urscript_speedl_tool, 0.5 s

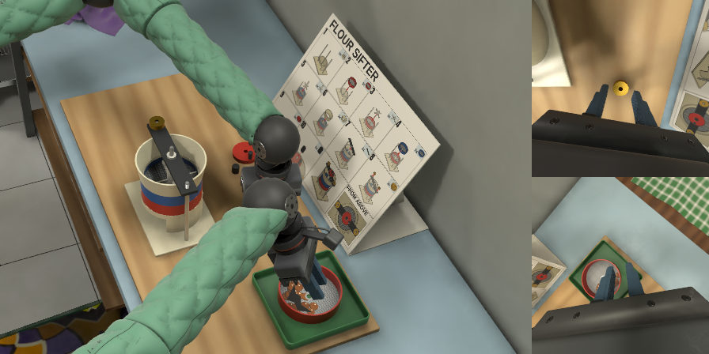R 180 1211 871, 46 88 -9, -19 0 -98, 20. L 102 1317 1118, 0 100 0, 99 0 17, 42. Base. Camera 1369, 6 73 68, 100 -7 0

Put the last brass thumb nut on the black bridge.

speedl(in_tool([0.000, 0.000, 0.001, 0.00, 0.00, 0.00]), a=5) # right
rq_move(208) # right
speedl(in_tool([-0.001, 0.003, 0.040, 0.00, 0.00, 0.00]), a=5) # left
rq_move(158) # left
set_base([0.000, 0.000, 0.000])
